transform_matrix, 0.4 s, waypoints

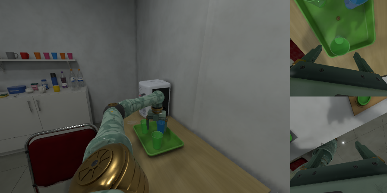R 324 -336 236, 0 -1 -100, -4 -100 1, 102. L 316 717 144, 1 -1 -100, 91 -40 2, 102. Base. Head 79 18. Camera 123 92 569, 18 94 -30, 98 -18 0
right matrix: 0.999 -0.045 0.004 0.324 -0.045 -0.999 -0.014 -0.336 0.004 0.014 -1.000 0.236; gripper: 0.102
left matrix: 0.405 0.914 0.012 0.316 0.914 -0.404 -0.010 0.717 -0.004 0.015 -1.000 0.144; gripper: 0.102
base: 0.000 0.000 0.000
head: 1.386 0.309

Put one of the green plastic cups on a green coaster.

right matrix: 0.999 -0.045 0.004 0.324 -0.045 -0.999 -0.014 -0.335 0.004 0.014 -1.000 0.236
left matrix: 0.396 0.918 0.014 0.321 0.918 -0.396 -0.011 0.715 -0.004 0.017 -1.000 0.094
